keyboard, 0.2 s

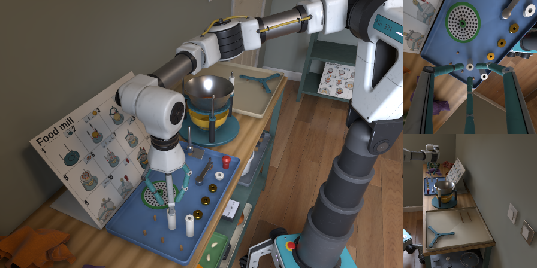R -77 614 505, 0 100 0, 95 0 -32, 35, tips 0 -24 200, 21 12 200, -20 12 200. Base. Camera 717, 0 61 79, 100 -1 0

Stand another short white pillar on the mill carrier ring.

> d1 f16 x1
